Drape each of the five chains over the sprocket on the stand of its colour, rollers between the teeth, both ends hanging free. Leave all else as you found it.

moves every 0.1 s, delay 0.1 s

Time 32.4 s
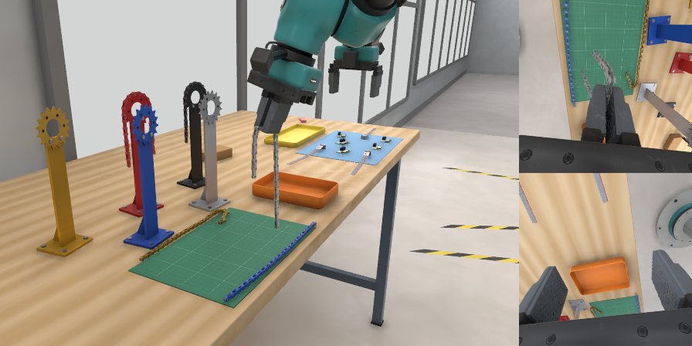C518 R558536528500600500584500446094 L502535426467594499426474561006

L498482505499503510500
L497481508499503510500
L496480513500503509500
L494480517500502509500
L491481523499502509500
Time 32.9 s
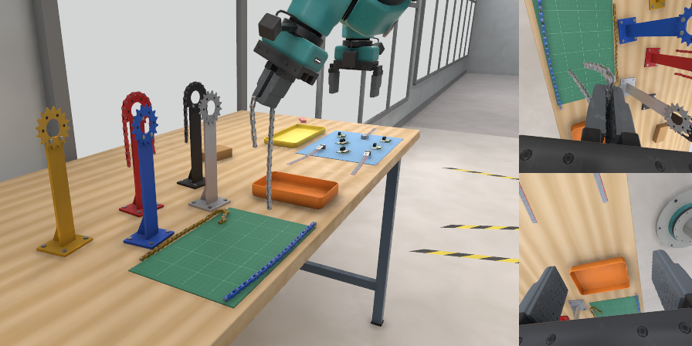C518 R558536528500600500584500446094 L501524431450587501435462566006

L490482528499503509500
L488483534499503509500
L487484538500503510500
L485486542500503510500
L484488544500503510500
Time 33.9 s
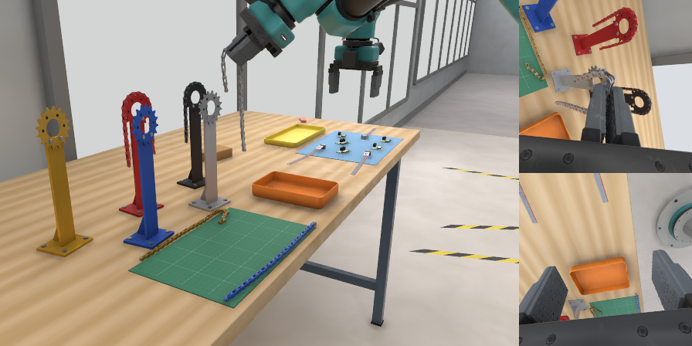C518 R558536528500600500584500446094 L486510473424565506458445573006

L490500530500502507500
L491499525500502505500
L493500520500501503500
L495500515
L497500509
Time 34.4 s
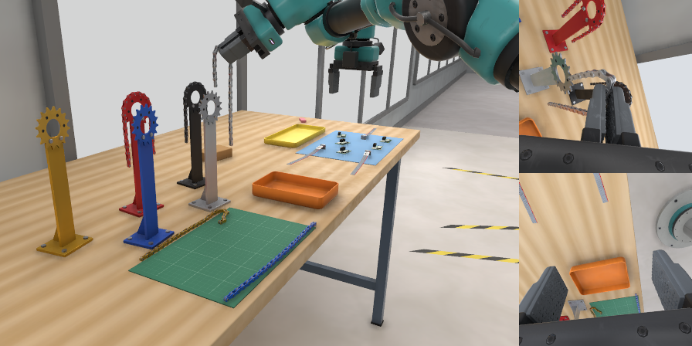C518 R558536529500600500584500446094 L481510487419558507465442574006

L498500505
L499501503
hold
hold
hold
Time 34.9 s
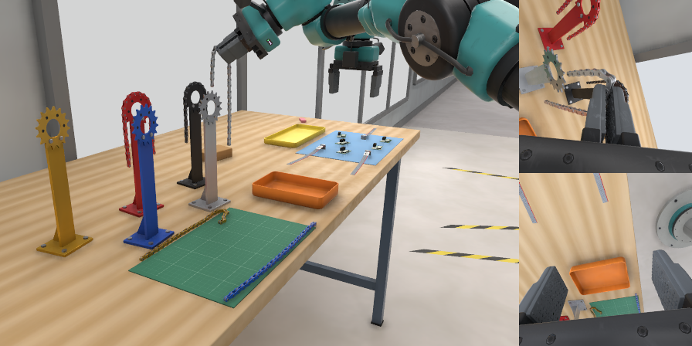C518 R558536528500600500584500446094 L480510489419558508466442574006

L498499498500501500500
L497499496
L497499494
L497500495
L496499494
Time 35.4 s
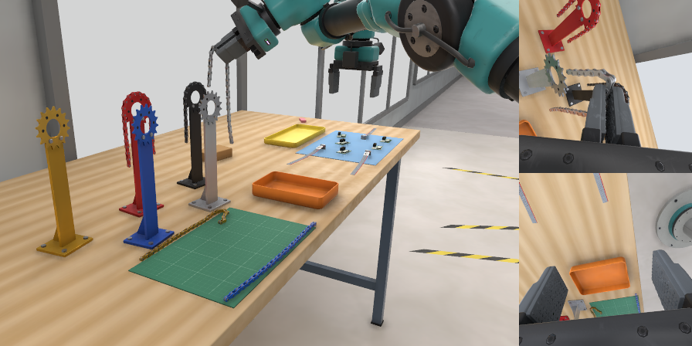C518 R558536528500600500584500446094 L479510487419558508466442574006

L496499494
L497499494
L497500495
L496499494
L495500493
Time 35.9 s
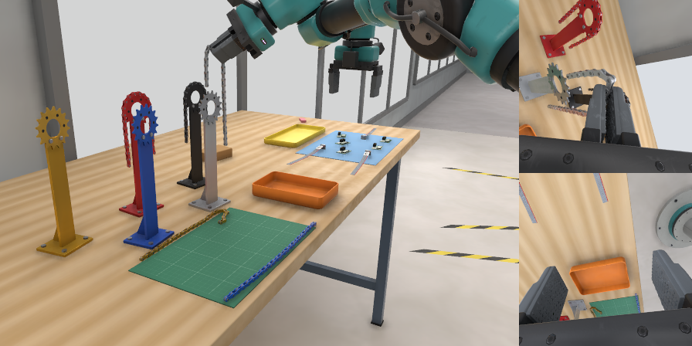C518 R558536528500600500584500446094 L477510484419558508466442574006

L494500492
L494501492
L493501490
L492503488
L490506486503500498500
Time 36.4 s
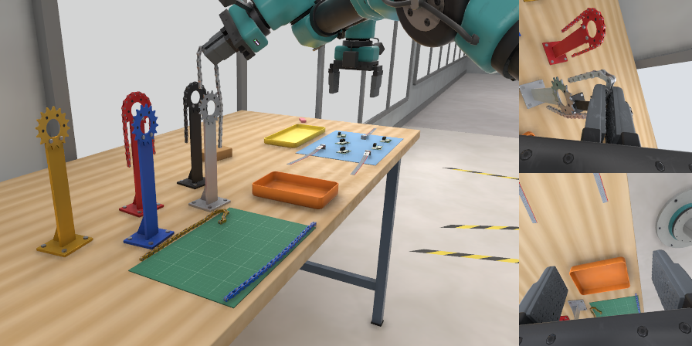C518 R558536528500600500584500446094 L474511480419558508466442574006

L488509484506500496500
L488514483508500494500
L488518483509500493500
L489522485511500492500
L492525488512501491500
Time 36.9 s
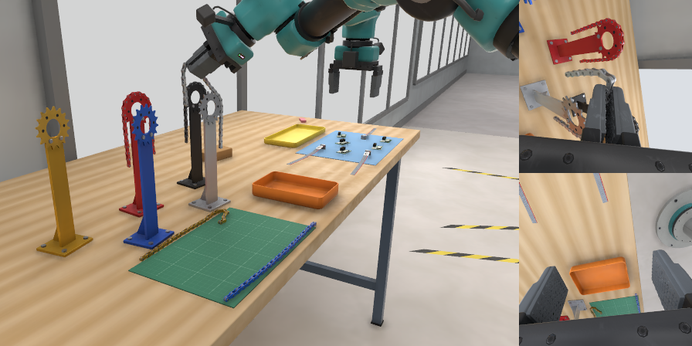C518 R558536528500600500584500446094 L467518471425564516460436566006

L495524493511501491500
L497521496511500492500
L500516499509500494500
L501510500507500495500
L500505500
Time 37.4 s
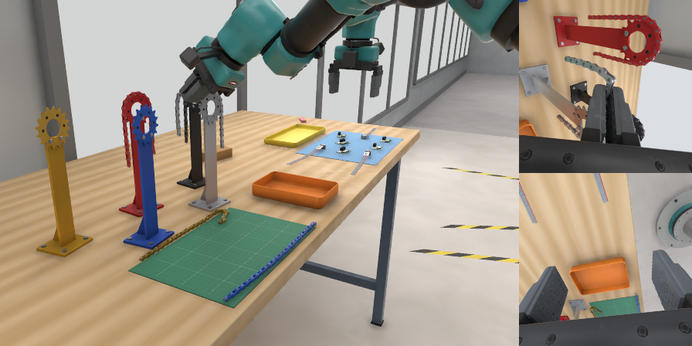C518 R558536528500600500584500446094 L466529468434569530451431553006

L500501500501500499500
L500500500
hold
hold
hold
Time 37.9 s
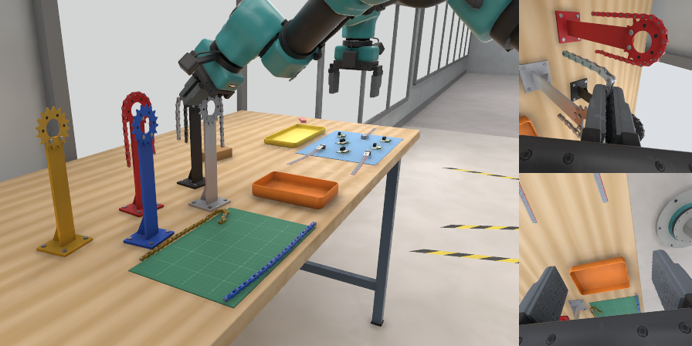C518 R558536528500600500584500446094 L466530468436570531450430551006

hold
hold
hold
hold
hold
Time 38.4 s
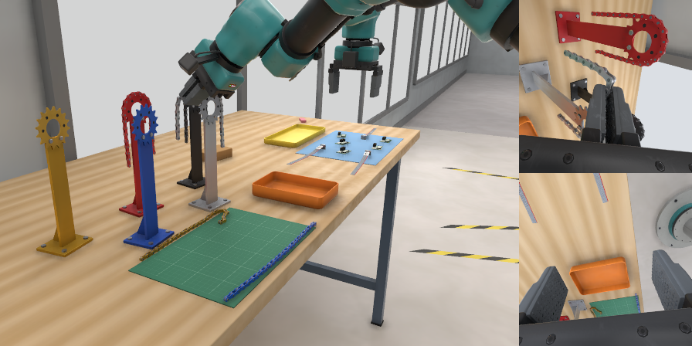C518 R558536528500600500584500446094 L466530468435570531450430551006

hold
hold
hold
hold
hold
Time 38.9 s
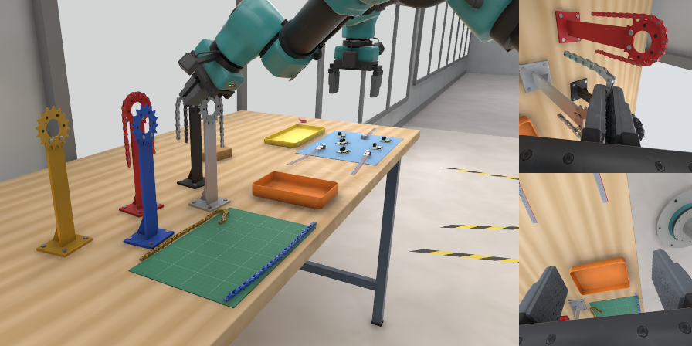C518 R558536528500600500584500446094 L466530468435570531450430551006

hold
hold
hold
hold
hold
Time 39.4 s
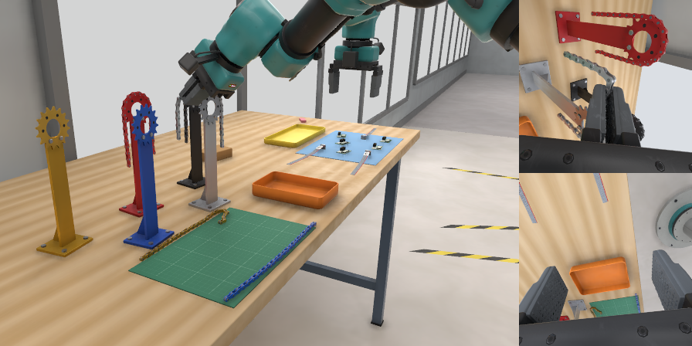C518 R558536528500600500584500446094 L466530468435570531450430551006

hold
hold
hold
hold
L500500500500500500520
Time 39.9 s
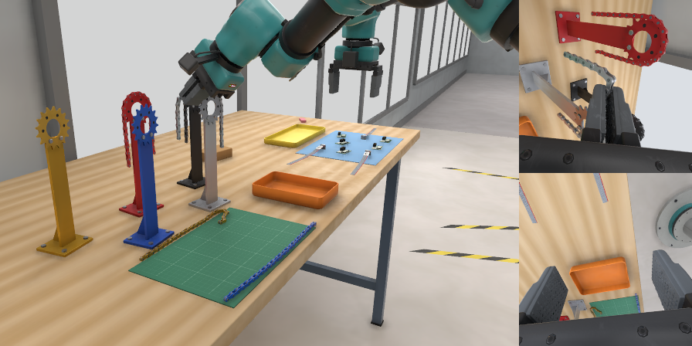C518 R558536528500600500584500446094 L466530468435570531450430551006

hold
hold
hold
L500500499
L499500497
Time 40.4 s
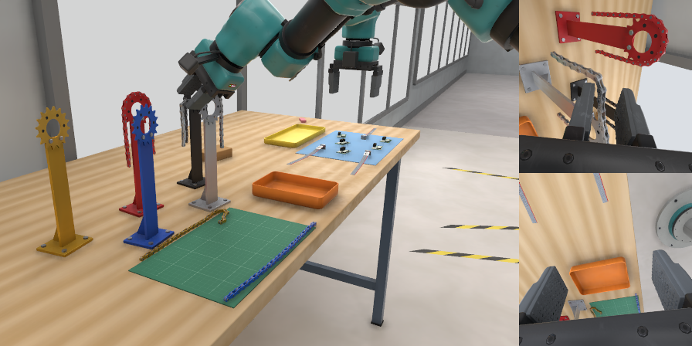C518 R558536528500600500584500446094 L466530468436570531450430551026

L499499495
L499499494
L500499493
L501500493500500499500
L502500491499499497500
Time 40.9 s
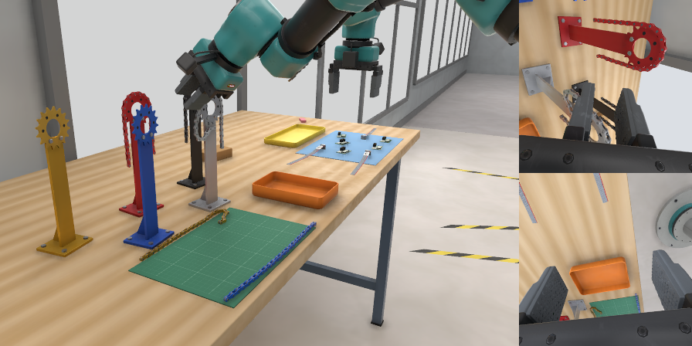C518 R558536528500600500584500446094 L465530465436570531450430551026

L503501485498498494500
L504502476497498492500
L502504465496497489500
L500511457496496488503
L498522452496496487500
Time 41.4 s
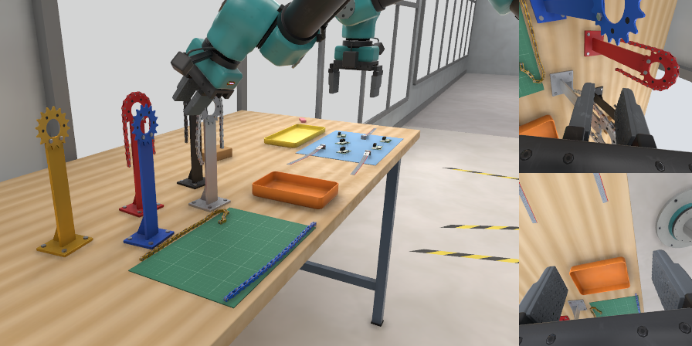C518 R558536528500600500584500446094 L467531452445580525438441552026

L496532451496496486500
L494540453495496487500
L490546455495497487500
L485546459496497487500
L484546464496496487500
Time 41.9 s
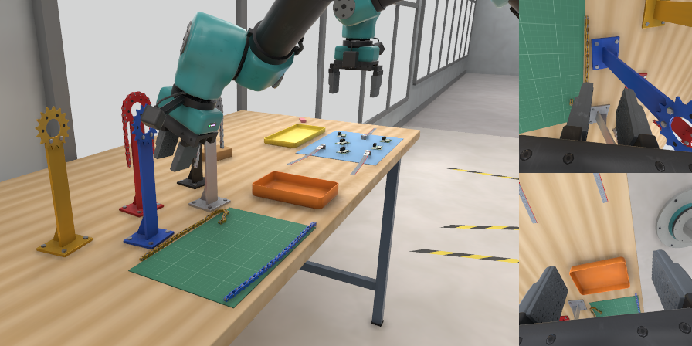C518 R558536528500600500584500446094 L463552426465593515423462551029

L486546472495496487500
L488544481495496487500
L490540491496496488500
L491530499497497490500
L492518503497498493500
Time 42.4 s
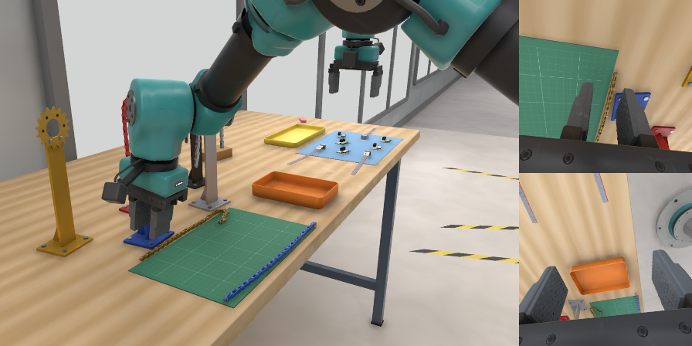C518 R558536528500600500584500446094 L456575415487599506413486547029

L494508504
L496503503499500499500
hold
hold
hold
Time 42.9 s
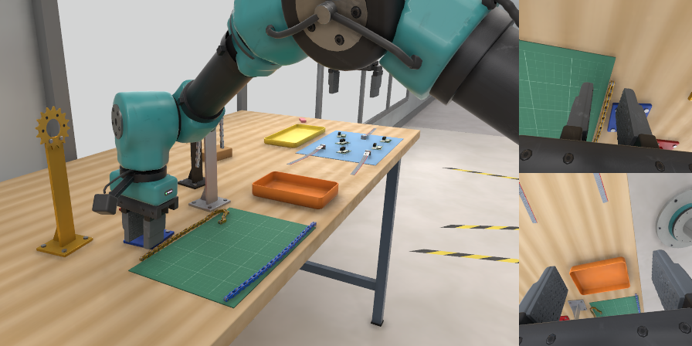C518 R558536528500600500584500446094 L453579416492600504412491546029

hold
hold
hold
hold
hold
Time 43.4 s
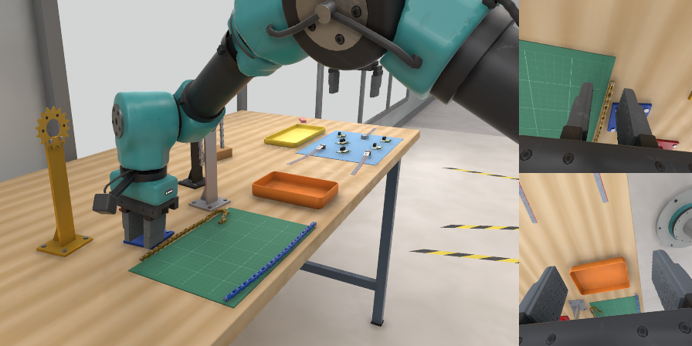C518 R558536528500600500584500446094 L453579416492600504412491546029

hold
L498503501500500500490
L496507502
L495512503
L495514503500501500500
L497514502
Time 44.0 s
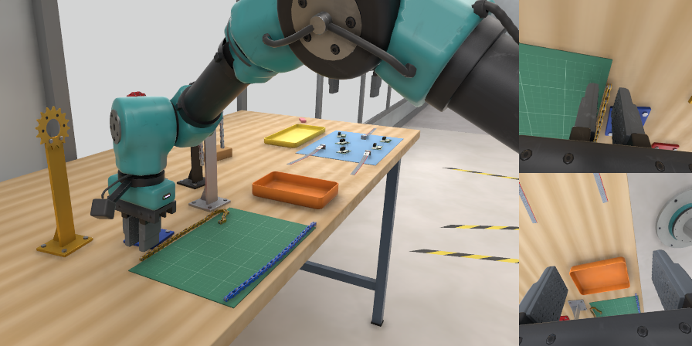C518 R558536528500600500584500446094 L452581417492600504412491546019

L498513501
L498511500
L499509500
L500507500
L500505500
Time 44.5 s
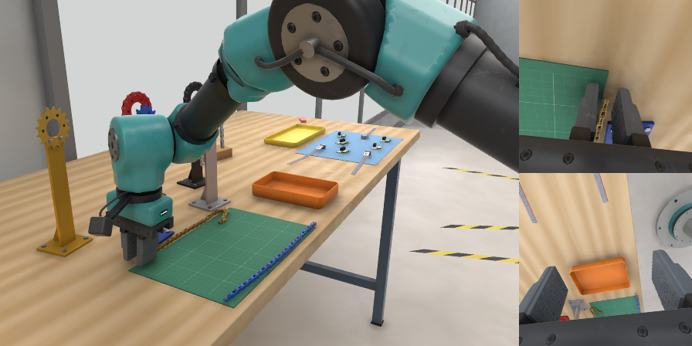C518 R558536528500600500584500446094 L450588418492600504412491547019

L499503500
L499503500500500500481
hold
hold
hold
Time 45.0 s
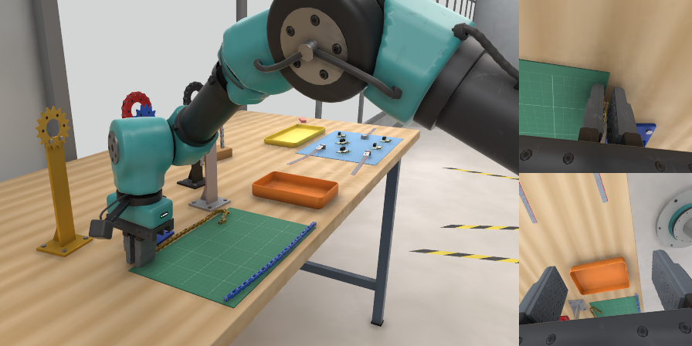C518 R558536528500600500584500446094 L450589418493600504412492547007

hold
hold
hold
hold
L504501491
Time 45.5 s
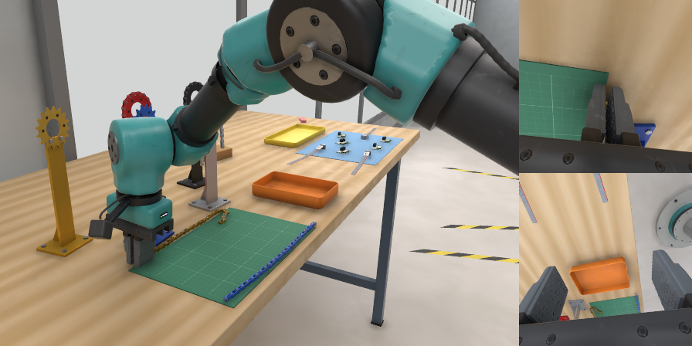C518 R558536528500600500584500446094 L450589418492600504412491547006

L509500482500498500500
R500500500 L514499474500493499500
L513498471500488499500
L511498469500486498500
L508498469499485496500
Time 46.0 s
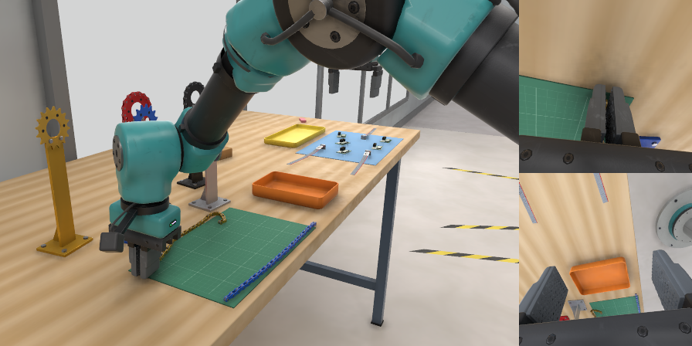C518 R558536529500600500584500446094 L456588406492600504407492535006

L504499470499485495500
L501500470498485495500
L500501472498487496500
L500501477499490498520
L499500487499495499500
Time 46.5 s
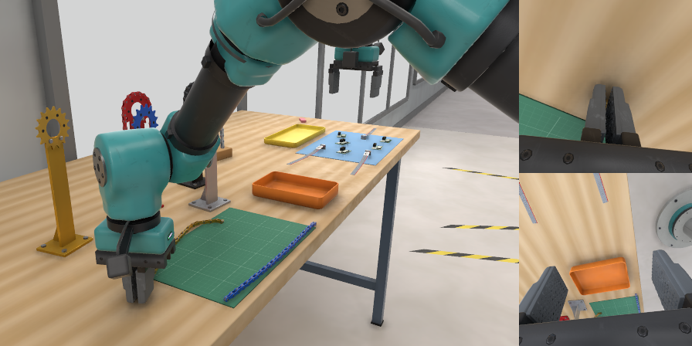C518 R558536529500600500584500446094 L457588390500600500400499510006

hold
L500501500500500500500
L500499500
L500491500
L500483501
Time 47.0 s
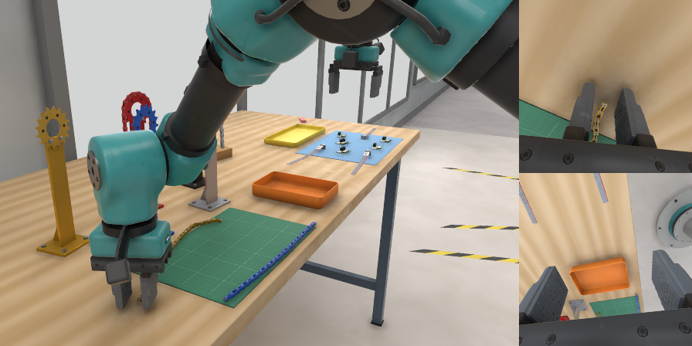C518 R558536529500600500584500446094 L457587388500600500400500507026

L500478501
L500478500
L500485500
hold
L500500500
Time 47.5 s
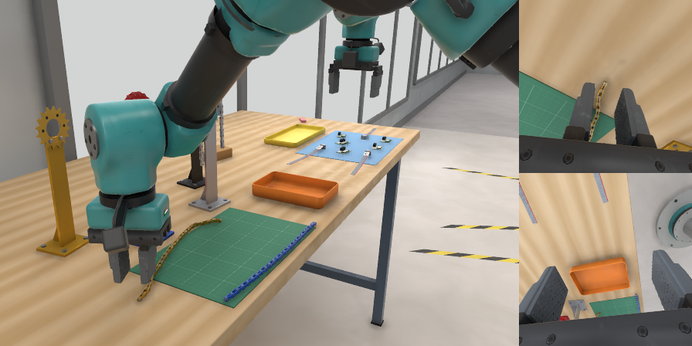C518 R558536529500600500584500446094 L457578388500600500400500507026

hold
L501500504
L504500523500502500500
L508501543500504500500
L510503554500504500500
L509502553
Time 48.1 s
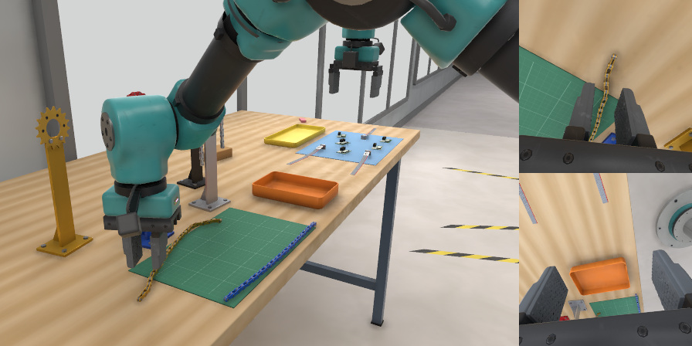C518 R558536529500600500584500446094 L459578401500600500401500510026

L505501532500501500500
L502500511
hold
hold
R500500500
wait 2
L497506500
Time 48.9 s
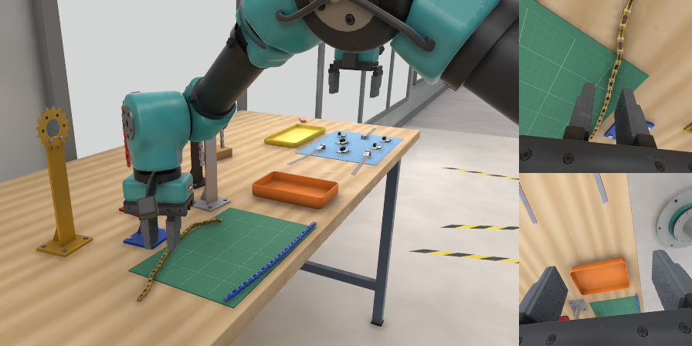C518 R558536529500600500584500446094 L461579413500600500401500512026

L495513500500501500500
L495517500500502500500
L496518500
L497516500500501500500
L499513500
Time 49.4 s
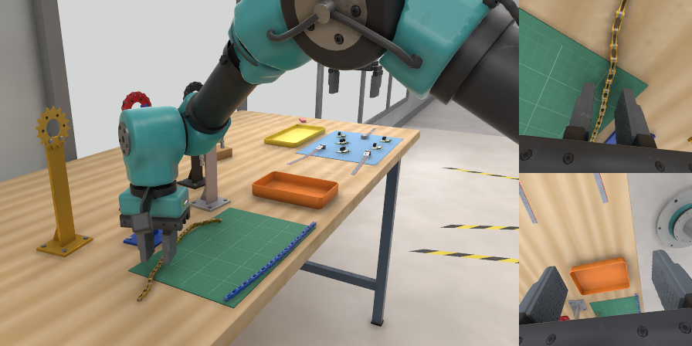C518 R558536529500600500584500446094 L459585413500600500401500514026

L500509500
L500505500
hold
L500503500
L500503500500500500475
hold
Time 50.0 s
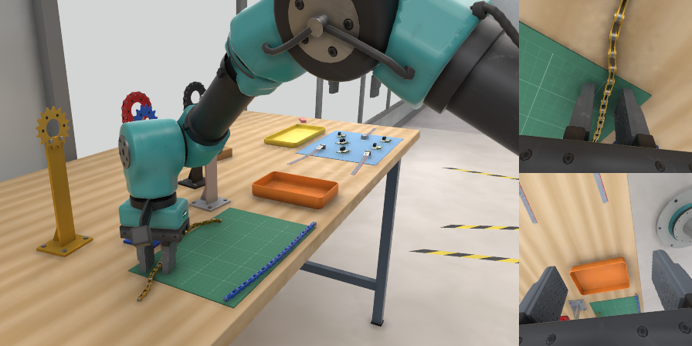C518 R558536529500600500584500446094 L459589413500600500401500514025

hold
hold
hold
hold
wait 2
L500494500
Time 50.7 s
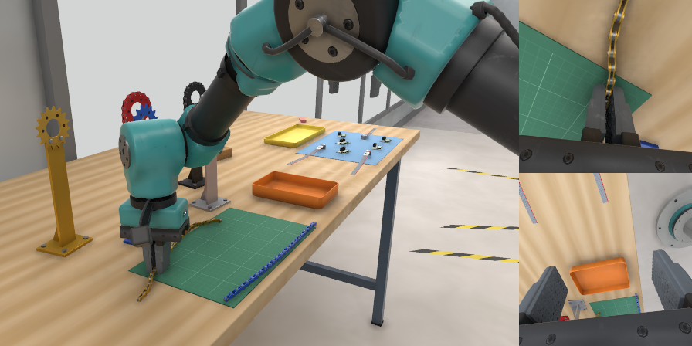C518 R558536529500600500584500446094 L459589413500600500401500514006

L500483500
L500467500500500501500
L500456500499501502500
L499450501498502504500
L499450501497503506500
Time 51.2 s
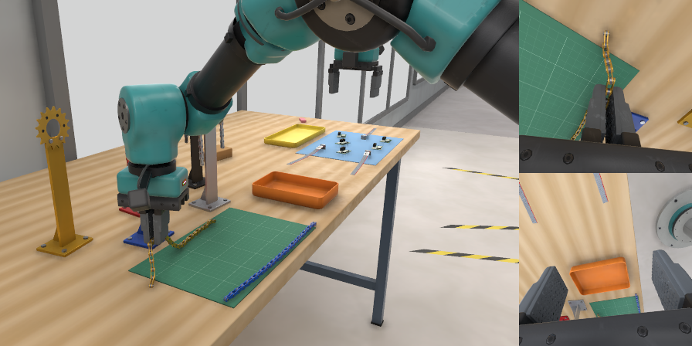C518 R558536529500600500584500446094 L459573413497600499401497515006

L499449500497504508500
L499451500497504509500
L499454500497505509500
L499462501496505509500
L499468501496505510500
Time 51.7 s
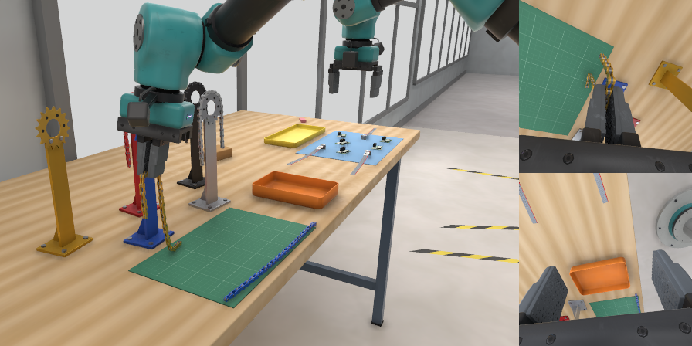C518 R558536529500600500584500446094 L458547413482598495404483524006

L499475501497505510500
L498480500497505510500
L499483500496505510500
L498483500496505510500
L497482501497505510500
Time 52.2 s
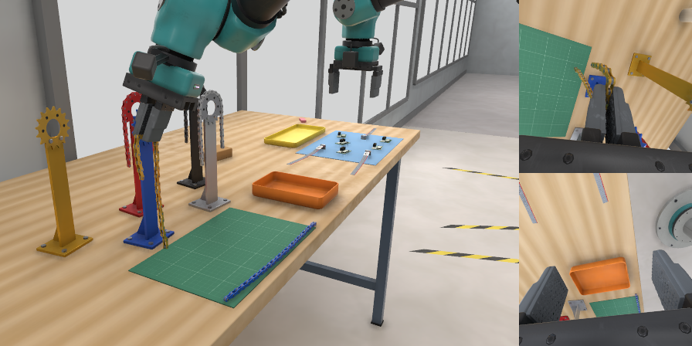C518 R558536529500600500584500446094 L458535413463592490412468534006

L495482501497504510500
L493480501497505510500
L489480501497505510500
L485479502496505510500
L481481505496505510500
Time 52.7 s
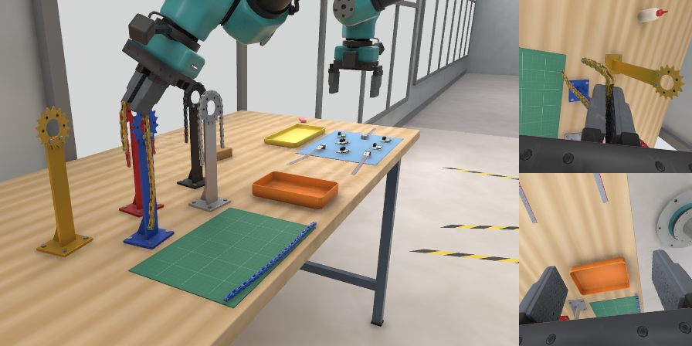C518 R558536529500600500584500446094 L453524413445583489423454544006

L477481508497505510500
L473482511497505510500
L470483514497505510500
L470485518496505510500
L469488521496505511500
